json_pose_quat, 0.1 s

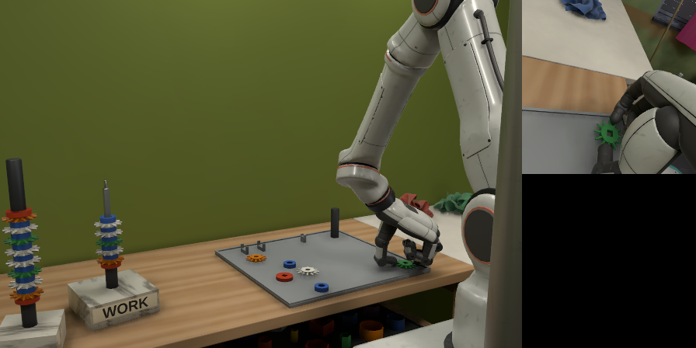R 507 -204 8, 19 -8 -98, -38 -93 0, 21, tips 24 37 154, 24 97 156, 9 62 99, -14 57 89, -30 56 80. Base. Camera -384 588 448, 89 -42 -19, -43 -90 -1
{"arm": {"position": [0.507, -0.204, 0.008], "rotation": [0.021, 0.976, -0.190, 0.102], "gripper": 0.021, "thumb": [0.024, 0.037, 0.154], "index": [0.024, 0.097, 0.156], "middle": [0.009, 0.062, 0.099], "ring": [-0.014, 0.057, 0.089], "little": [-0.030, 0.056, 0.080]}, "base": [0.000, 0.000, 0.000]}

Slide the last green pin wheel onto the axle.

{"arm": {"position": [0.507, -0.205, 0.025], "rotation": [0.020, 0.976, -0.191, 0.102], "gripper": 0.006, "thumb": [0.024, 0.039, 0.154], "index": [0.024, 0.095, 0.155], "middle": [0.009, 0.062, 0.096], "ring": [-0.014, 0.058, 0.086], "little": [-0.030, 0.057, 0.078]}}
